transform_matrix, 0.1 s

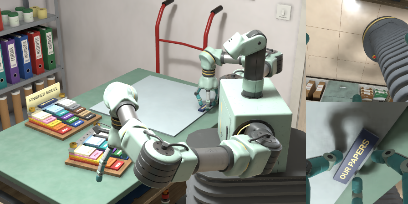R 64 -653 869, 0 0 -100, -80 59 0, 49, tips 0 -32 147, 28 16 147, -28 17 147. L 428 149 1049, 0 0 -100, 0 -100 0, 142, tips 0 82 147, 71 -41 147, -71 -41 147. Base. Camera 369 1353 1840, -2 -90 -43, -100 3 -1
right matrix: -0.594 -0.805 0.003 0.064 -0.805 0.594 -0.001 -0.653 -0.001 -0.003 -1.000 0.869; gripper: 0.049; thumb: 0.000 -0.032 0.147; index: 0.028 0.016 0.147; middle: -0.028 0.017 0.147
left matrix: 1.000 0.001 -0.002 0.428 0.001 -1.000 0.002 0.149 -0.002 -0.002 -1.000 1.049; gripper: 0.142; thumb: 0.000 0.082 0.147; index: 0.071 -0.041 0.147; middle: -0.071 -0.041 0.147
base: 0.000 0.000 0.000

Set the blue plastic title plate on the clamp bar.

right matrix: -0.593 -0.805 0.002 0.064 -0.805 0.593 0.000 -0.653 -0.001 -0.001 -1.000 0.863; index: 0.028 0.016 0.146; middle: -0.028 0.016 0.147
left matrix: 1.000 0.001 -0.002 0.428 0.001 -1.000 0.000 0.149 -0.002 0.000 -1.000 1.049
